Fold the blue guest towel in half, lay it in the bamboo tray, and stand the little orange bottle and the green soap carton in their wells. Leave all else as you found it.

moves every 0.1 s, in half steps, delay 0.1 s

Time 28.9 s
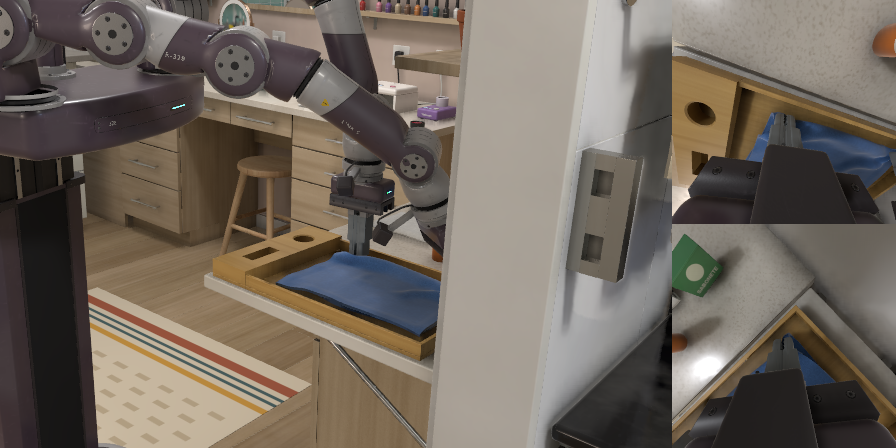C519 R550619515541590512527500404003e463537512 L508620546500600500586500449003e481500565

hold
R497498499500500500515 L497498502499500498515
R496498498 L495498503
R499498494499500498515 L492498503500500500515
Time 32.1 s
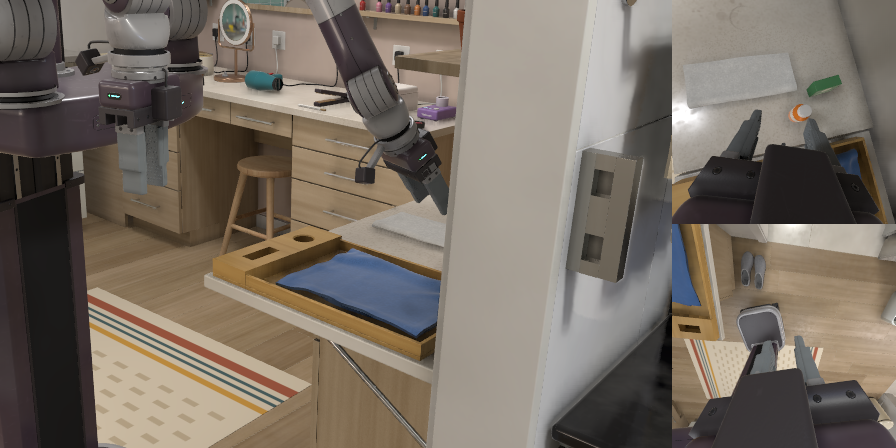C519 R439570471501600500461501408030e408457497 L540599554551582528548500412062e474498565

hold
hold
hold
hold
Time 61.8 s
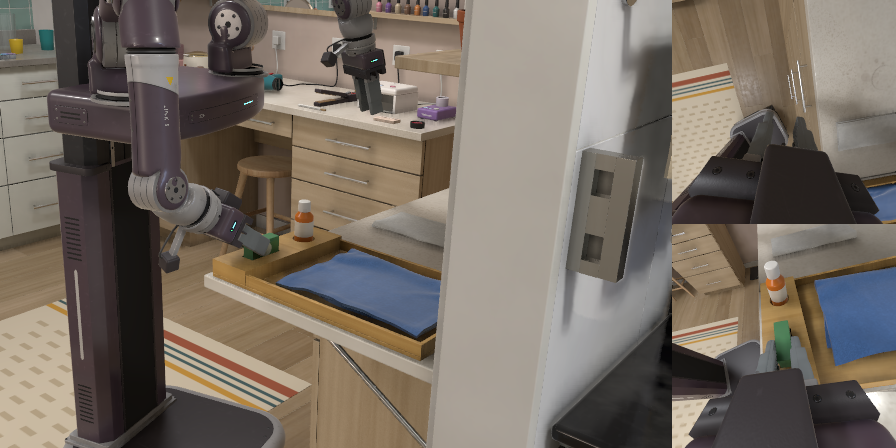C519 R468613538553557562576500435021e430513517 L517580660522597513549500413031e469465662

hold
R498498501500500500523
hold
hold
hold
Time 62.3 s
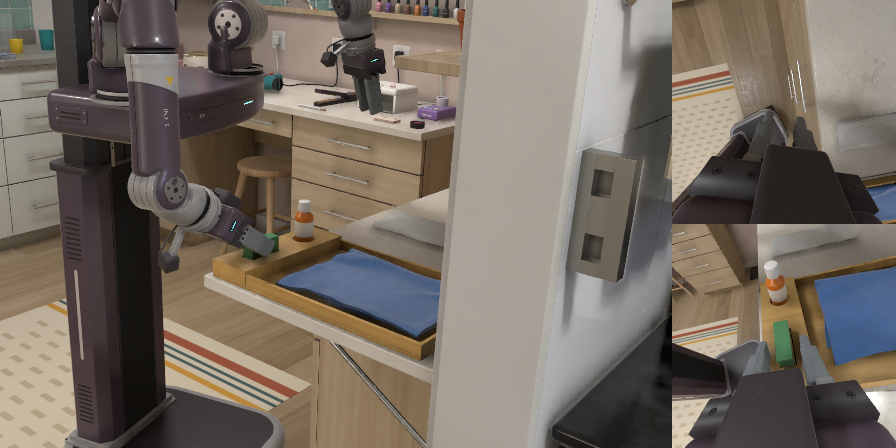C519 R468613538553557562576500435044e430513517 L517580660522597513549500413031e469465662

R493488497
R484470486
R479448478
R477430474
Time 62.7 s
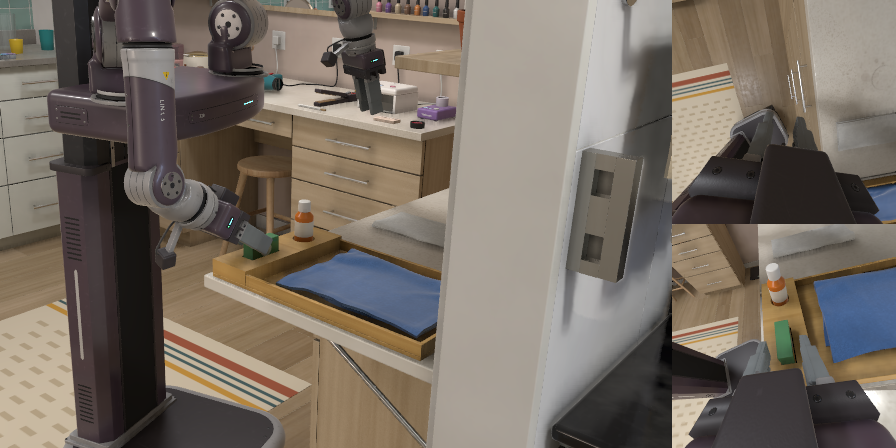C519 R466610536553558562576500435044e429511517 L517580659522597513549500413031e469465662

R480418479
R483414485
R486418490
R489428490
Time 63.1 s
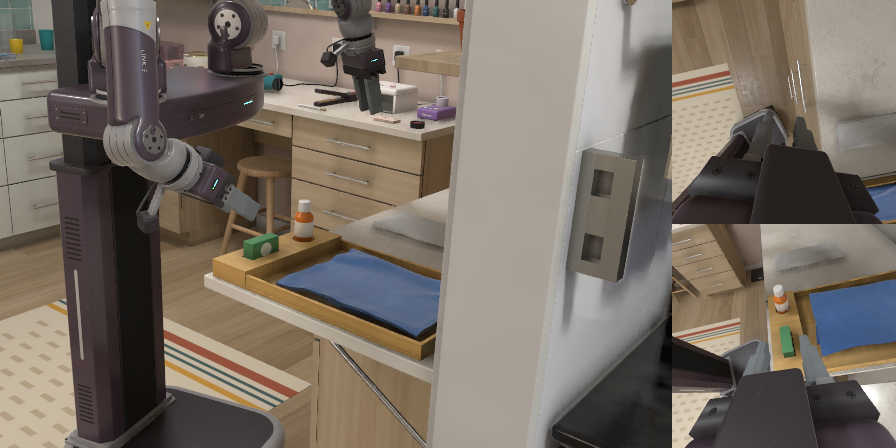C519 R462593531553558562576500434044e423497522 L517580659522597513549500413031e469465662

R493448493
R497476499
hold
hold
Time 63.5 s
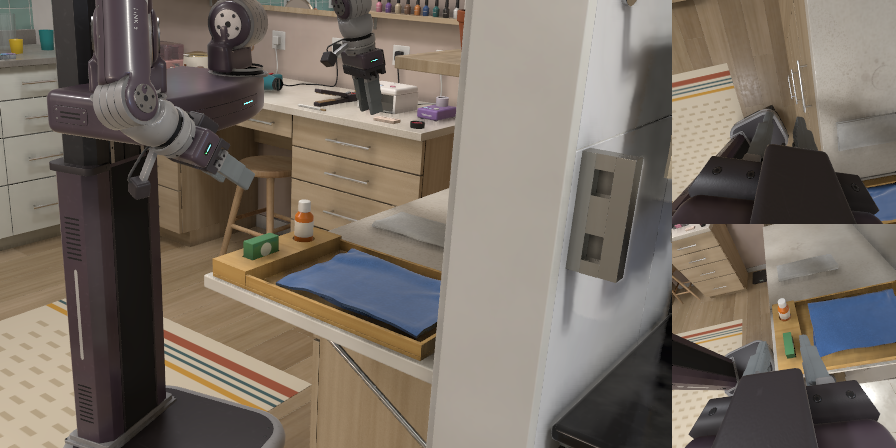C519 R460582529553558562576500435044e421489526 L517580660523597513549500413031e469465662

hold
hold
hold
hold
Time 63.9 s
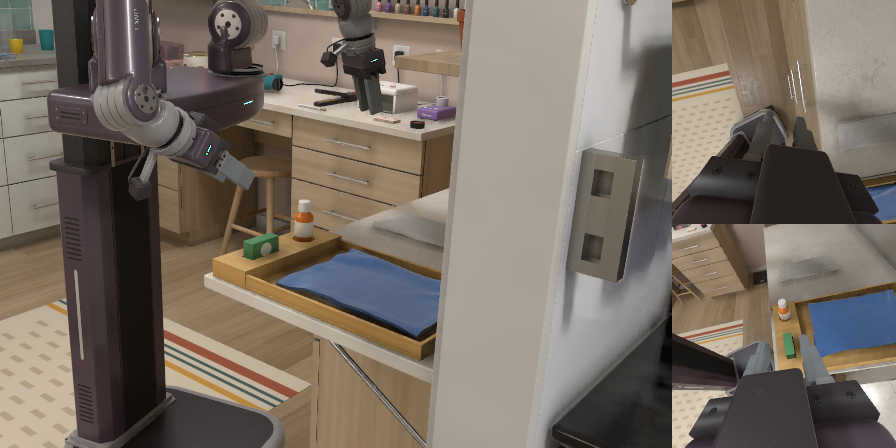C519 R461582529553557562576500435044e421489526 L517580660522597513549500413031e469465662

hold
hold
hold
hold
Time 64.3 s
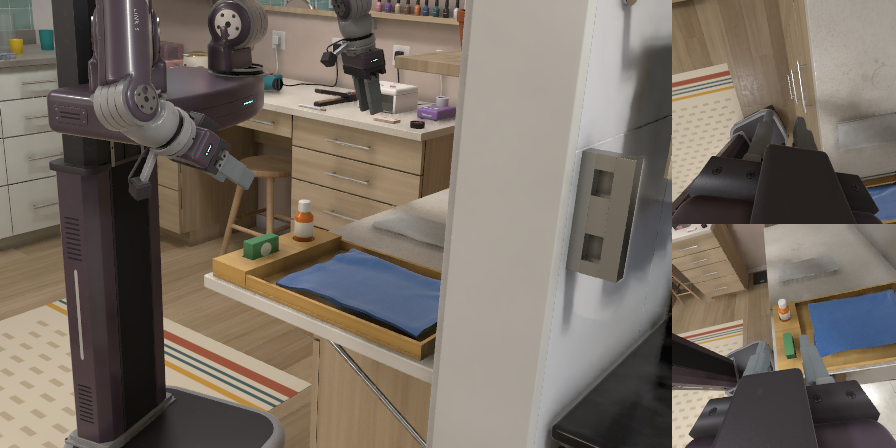C519 R461582529553557562576500435044e421489526 L517580660523597513549500413031e469465662

hold
hold
hold
hold
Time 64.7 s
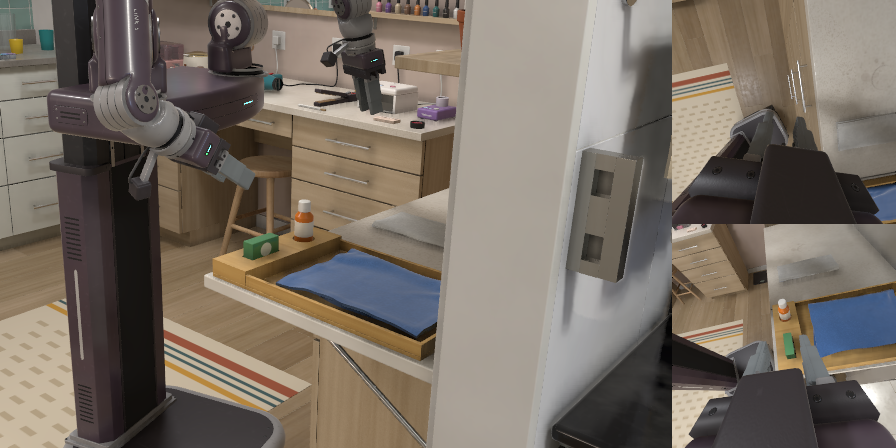C519 R461582529553557562576500435044e421489526 L517580660522597513549500413031e469465662

done
